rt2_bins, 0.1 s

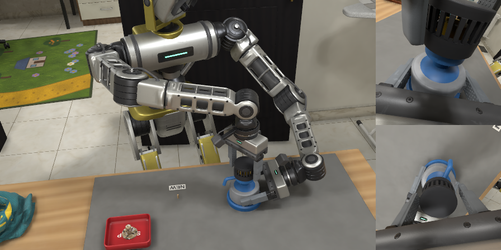R 486 55 129, 0 0 -100, -92 -39 0, 74. L 483 50 48, -26 -92 -29, -96 27 0, 84. Base. Camera 1223 -329 866, -78 25 -58, 34 94 -6

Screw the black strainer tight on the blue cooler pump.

0 128 128 128 128 128 139 83 128 128 128 128 128 128 83 128 128 128
